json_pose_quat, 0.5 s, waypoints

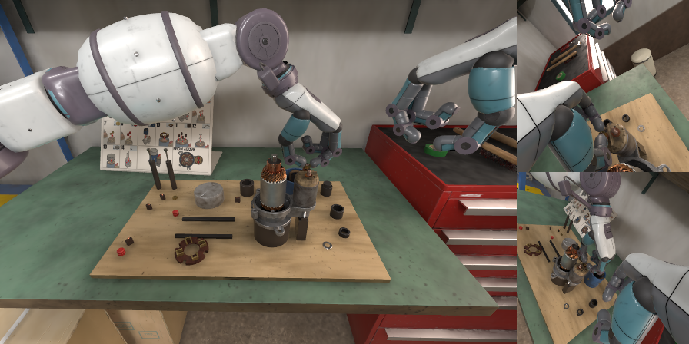R 570 -239 297, 0 0 -100, 84 54 0, 7, tips 24 39 134, 26 78 136, 9 54 93. L 677 -91 199, 1 7 -100, -18 98 6, 0, tips 24 -43 133, 27 -71 135, 8 -54 91. Base. Camera 256 2 438, 86 2 -52, 2 -100 0
{"right": {"position": [0.570, -0.239, 0.297], "rotation": [0.001, 0.482, 0.876, 0.000], "gripper": 0.007, "thumb": [0.024, 0.039, 0.134], "index": [0.026, 0.078, 0.136], "middle": [0.009, 0.054, 0.093]}, "left": {"position": [0.677, -0.091, 0.199], "rotation": [0.010, -0.091, 0.995, 0.032], "gripper": 0.000, "thumb": [0.024, -0.043, 0.133], "index": [0.027, -0.071, 0.135], "middle": [0.008, -0.054, 0.091]}, "base": [0.000, 0.000, 0.000]}

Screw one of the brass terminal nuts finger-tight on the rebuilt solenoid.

{"left": {"position": [0.675, -0.093, 0.197], "rotation": [-0.010, 0.302, 0.953, 0.032], "thumb": [0.025, -0.051, 0.130], "index": [0.028, -0.064, 0.132], "middle": [0.009, -0.054, 0.083]}}
